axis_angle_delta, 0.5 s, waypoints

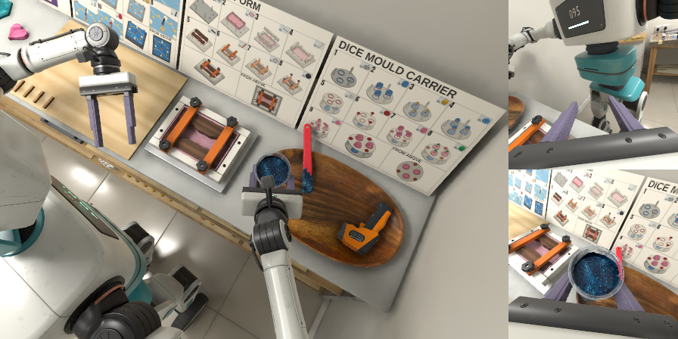R 487 -213 129, 60 44 -67, 59 -81 0, 72. L 291 142 146, -64 -65 -40, -69 72 -7, 75. Base. Camera 238 -361 962, 25 21 -94, 64 -77 0

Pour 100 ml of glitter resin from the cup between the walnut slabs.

right position: -2.3 8.5 0.1; rotation: 0.06 -0.03 1.00 6.5; gripper: 6.3
left position: 0.0 0.0 0.0
base: 0.0 0.0 0.0
